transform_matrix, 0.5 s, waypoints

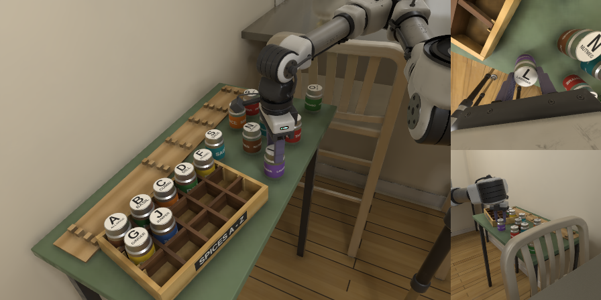R 546 -3 77, 0 -1 -100, 67 -74 1, 44. Base. Camera 297 578 585, 44 -65 -62, -86 -51 -7
matrix: 0.744 0.669 0.004 0.546 0.669 -0.743 -0.015 -0.003 -0.007 0.014 -1.000 0.077; gripper: 0.044
base: 0.000 0.000 0.000

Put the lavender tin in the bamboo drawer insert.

matrix: 0.750 0.661 0.004 0.546 0.661 -0.750 -0.013 -0.003 -0.005 0.012 -1.000 0.107; gripper: 0.034
